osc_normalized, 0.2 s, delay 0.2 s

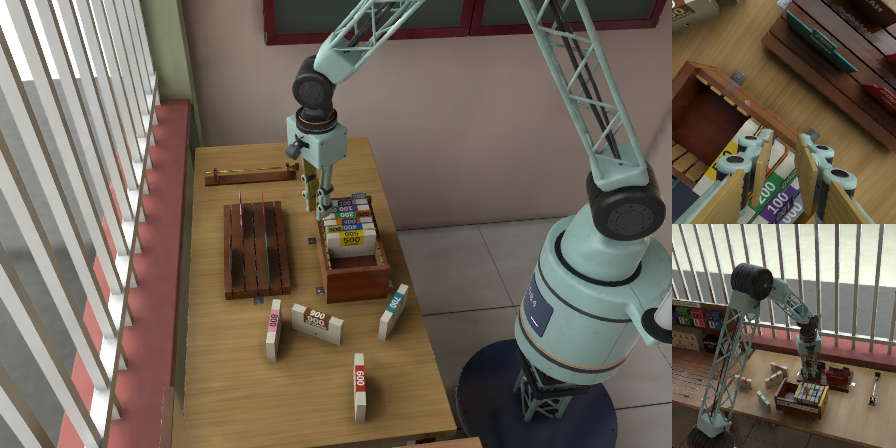R 670 -202 181, -1 1 -100, 52 -86 -1, 27. Base. Camera 798 876 1156, -12 -71 -69, -99 14 2

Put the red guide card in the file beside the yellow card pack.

[0.120, -0.074, -0.021, -0.005, -0.015, -0.497, 0.84, 0.000, 0.000, 0.000]
